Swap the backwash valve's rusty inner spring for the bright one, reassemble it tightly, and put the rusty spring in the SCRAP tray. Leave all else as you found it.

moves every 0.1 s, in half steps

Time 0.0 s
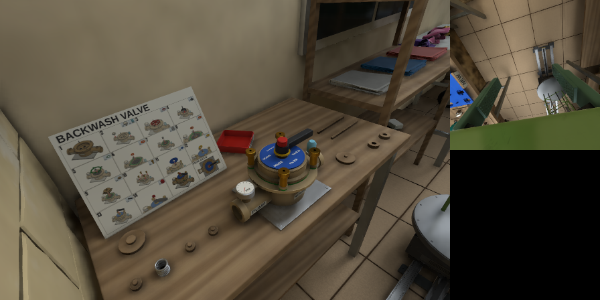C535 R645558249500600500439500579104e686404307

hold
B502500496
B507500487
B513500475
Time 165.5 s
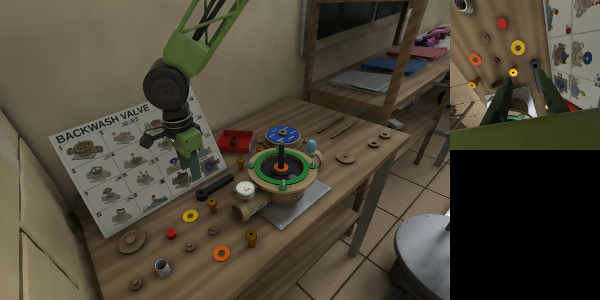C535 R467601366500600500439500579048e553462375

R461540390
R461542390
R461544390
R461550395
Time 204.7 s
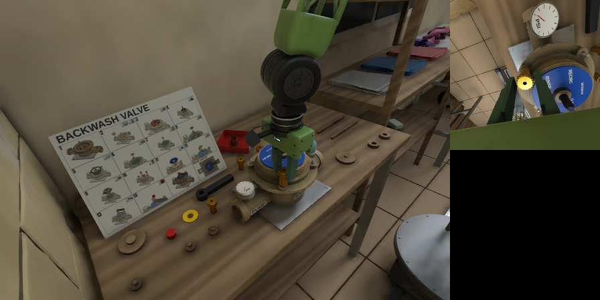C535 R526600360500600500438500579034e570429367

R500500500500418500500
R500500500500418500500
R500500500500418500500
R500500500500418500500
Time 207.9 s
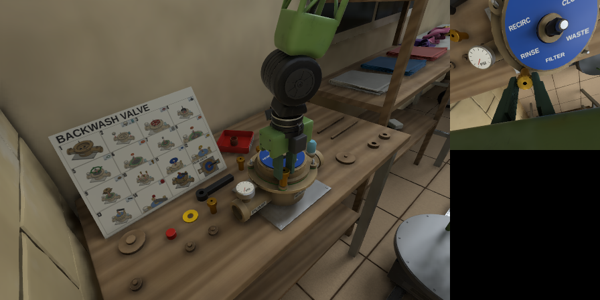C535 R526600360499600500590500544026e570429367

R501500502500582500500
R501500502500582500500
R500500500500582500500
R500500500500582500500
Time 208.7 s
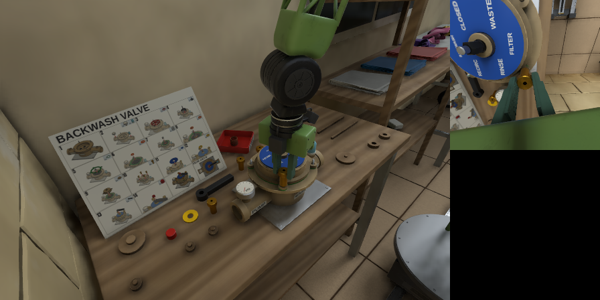C535 R526600360500600500571500430026e570430367

R500500500500582500500
R500500500500572500500
R500500500500542500500
hold
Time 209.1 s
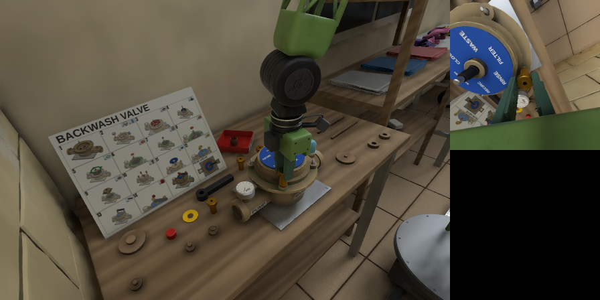C535 R526600360500600500536500407026e570430367

hold
R501498502500464500510
R501498502500430500508
R500500500500418500500
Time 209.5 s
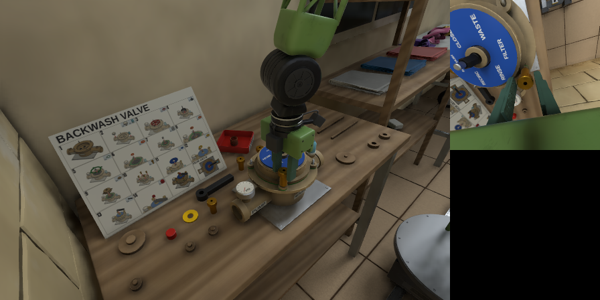C535 R526600360500600500565500424034e570429367

R500500500500418500500
R500500500500418500500
R500500500500418500500
R500500500500418500500
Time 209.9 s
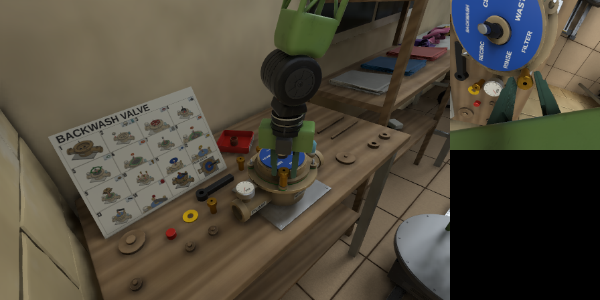C535 R526600360500600500597500476034e570429367

R500500500500418500500
R500500500500420500500
R500500500499420498500
R500500500499418498500
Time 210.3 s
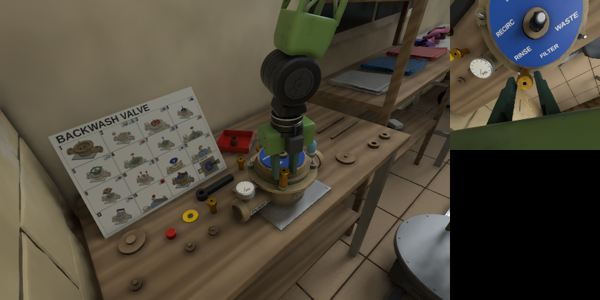C535 R526600360500600500593500537034e570430367

R500500500500418500500
R500500500500418500500
R500500500500418500500
R500500500500418500500
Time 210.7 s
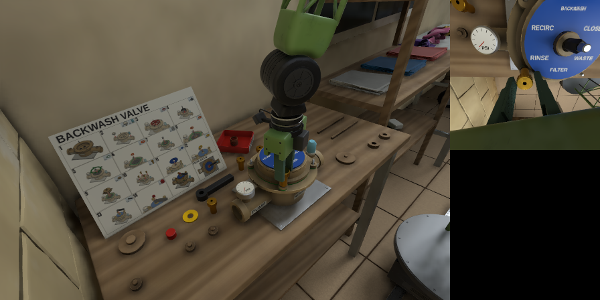C535 R526600360500600500554500584034e570430367

R500500500500418500500
R500500500500420500500
R500500500500420500500
R500500500500418500500
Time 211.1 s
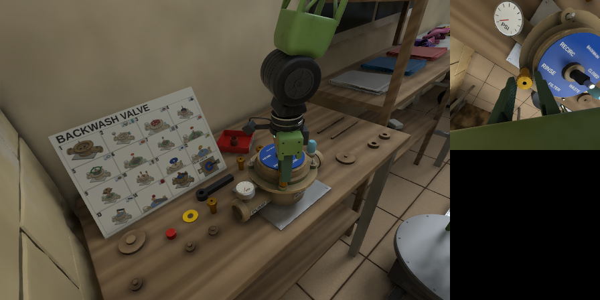C535 R526600360500600500496500600034e570430367

R500500500500418500500
R500500500500418500500
R500500500500418500500
R500500500500418500500
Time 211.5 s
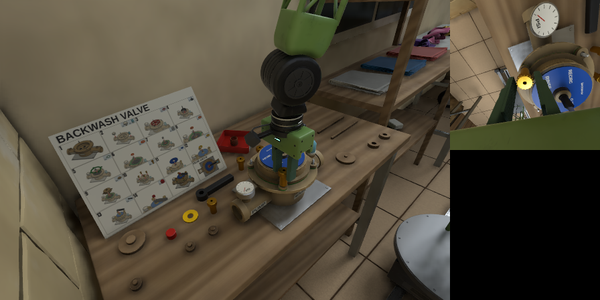C535 R526600360500600500438500578034e570429367

R500500500500418500500
R500500500500418500500
R500500500500420500500
R500500500500420500500
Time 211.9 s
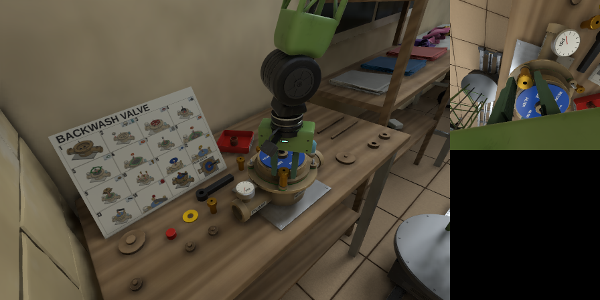C535 R526600360500600500404500528034e570429367

R500500500500418500500
R500500500500418500500
R500500500500418500500
R500500500500418500500
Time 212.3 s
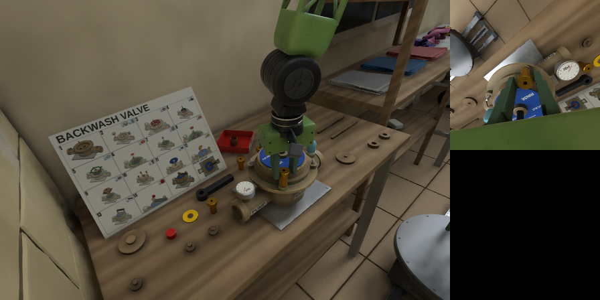C535 R526600360500600500406500467034e570430367

R500500500500420500487
R500500500500462500500
R500500500500528500500
R500500500500570500500
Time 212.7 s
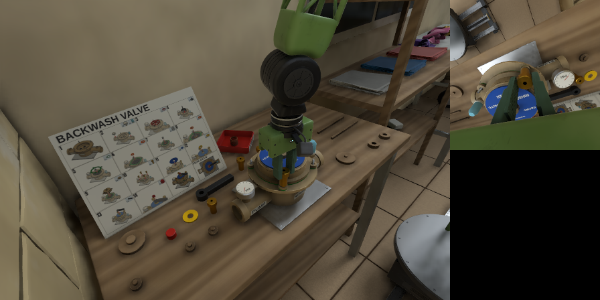C535 R526600360500600500409500459026e570430367

R500500500500582500500
R500500500500582500492
R500500500500582500500
R500500500500582500500
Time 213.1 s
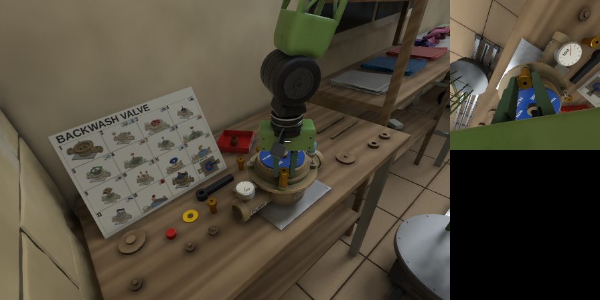C535 R526600360500600500402500520026e570430367

R500500500500582500500
R500500500500582500500
R500500500500582500500
R500500500500582500500
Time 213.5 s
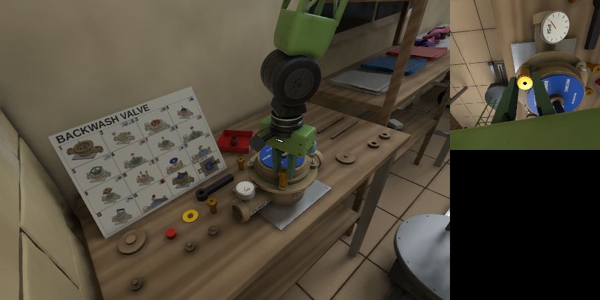C535 R526600360500600500432500573026e570430367

R500500500500580500500
R500500500500580500500
R500500500500582500500
R500500500500582500500
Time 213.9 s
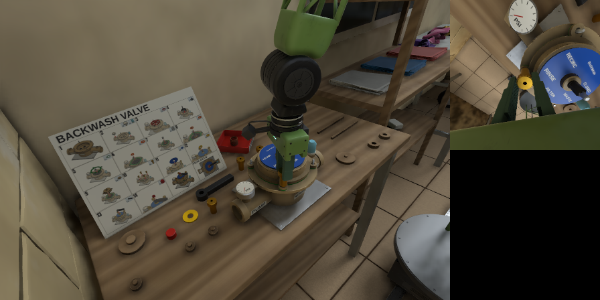C535 R526600360500600500487500599026e570430367

R500500500500582500500
R500498500500582500500
R500498500500582500500
R500498500500582500500
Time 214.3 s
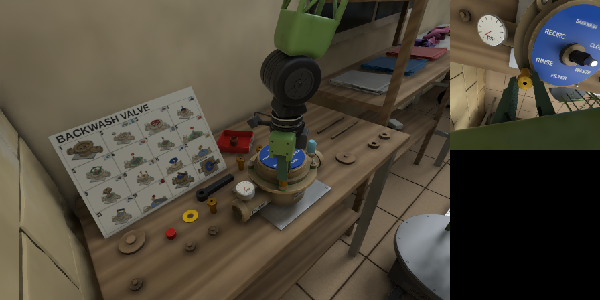C535 R526600360500600500547500588026e570430367

R500498500500582500500
R500498500500582500500
R500498500500582500500
R500498500500582500500
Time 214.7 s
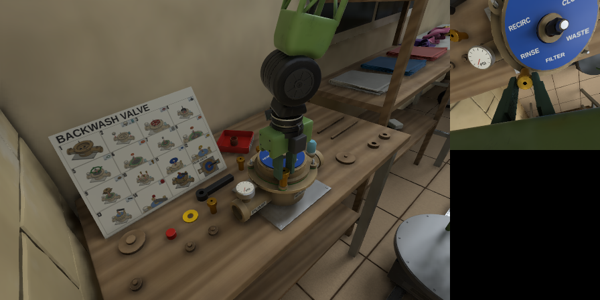C535 R526600360500600500590500544026e570430367

R500498500500582500500
R500498500500582500500
R501498502500582500500
R501498502500582500500
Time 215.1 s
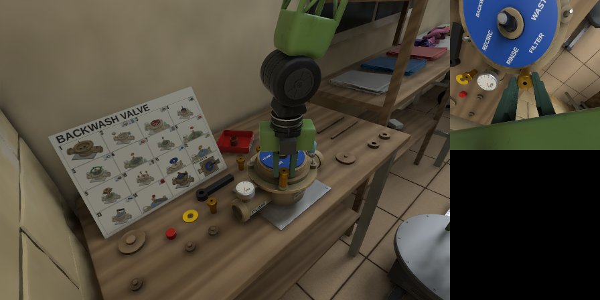C535 R526600360500600500599500484026e570430367

R500498500500582500500
R500498500500582500500
R500498500500580500500
R501498502500580500500
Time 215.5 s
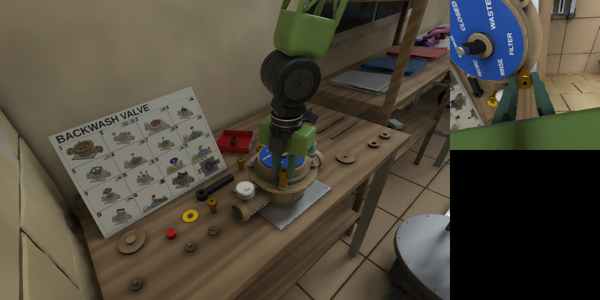C535 R526600360500600500571500430026e570430367

R501498502500582500500
R500498500500572500500
R500498500500542500500
hold
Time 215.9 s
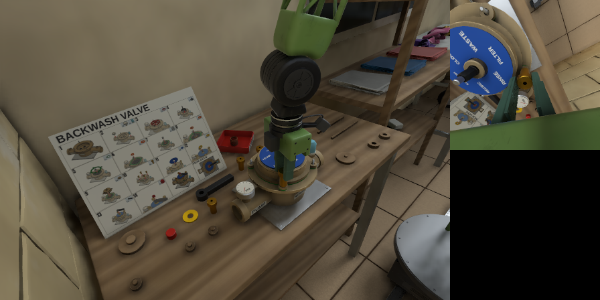C535 R526600360500600500536500407026e570430367

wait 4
R500496500
hold
hold
R500496500500466500510
R500496500500430500508
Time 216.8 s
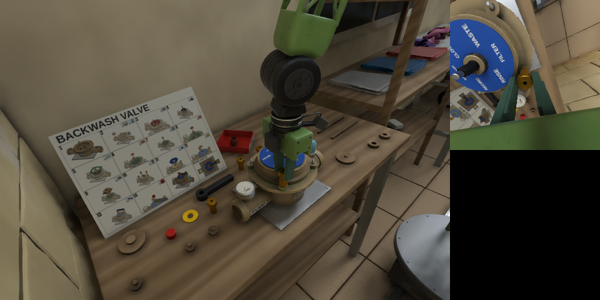C535 R526600360500600500552500415032e570430367

R501496502500418500500
R501500502500418500500
R500502500500418500500
R500500500500418500500
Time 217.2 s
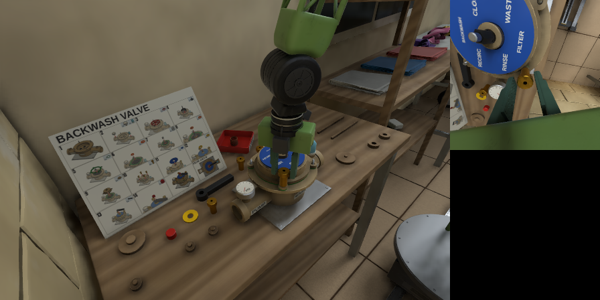C535 R526599360500600500592500461034e570429367

R500500500500418500500
R500500500500420500500
R500500500500420500500
R500500500500418500500
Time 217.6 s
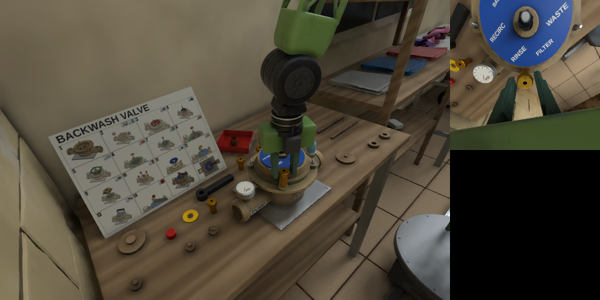C535 R526599360500600500598500522034e570429367

R500500500500418500500
R500500500500418500500
R500500500500418500500
R500500500500418500500
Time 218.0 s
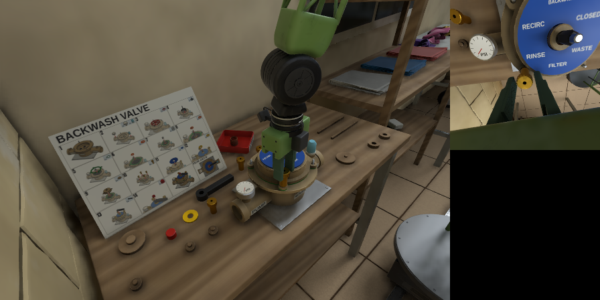C535 R526599360500600500567500575034e570429367

R500500500500418500500
R500500500500418500500
R500500500500420500500
R500500500500420500500
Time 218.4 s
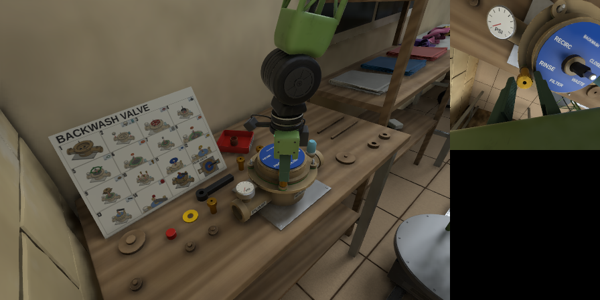C535 R526599360500600500511500599034e570429367

R500500500500418500500
R500500500500418500500
R500500500500418500500
R498500501500418500500
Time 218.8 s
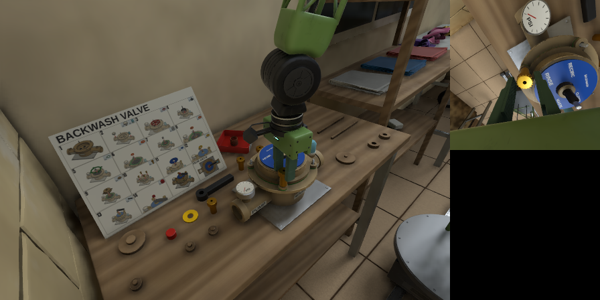C535 R526599360500600500451500587034e570429367

R498500501500418500500
R500500500500418500500
R502500499500418500500
R500500500500418500500
